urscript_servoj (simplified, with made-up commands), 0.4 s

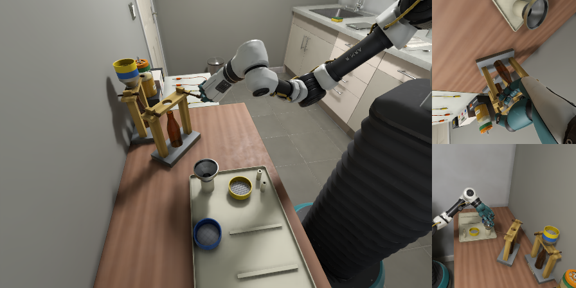R joints 17 31 105 -12 -96 -66, 428 -540 286, -8 -96 -28, 69 15 -71, 26, tips 15 26 125, 23 68 125, 6 67 125, -10 40 66, -21 39 59. Torso joints 435. Base. Camera 740 25 619, -37 -63 -69, -85 53 -3
servoj([0.2913, 0.5332, 1.8304, -0.2142, -1.6722, -1.1464])
rq_move(185)
set_thumb([0.015, 0.026, 0.125])
set_index([0.023, 0.068, 0.125])
set_middle([0.006, 0.067, 0.125])
set_ring([-0.010, 0.040, 0.066])
set_little([-0.021, 0.039, 0.059])
set_torso([0.435])
set_base([0.000, 0.000, 0.0000])

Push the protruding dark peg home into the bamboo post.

servoj([0.3488, 0.5745, 1.7974, -0.1630, -1.6942, -0.8496])
rq_move(184)
set_index([0.024, 0.068, 0.125])
set_little([-0.021, 0.039, 0.060])
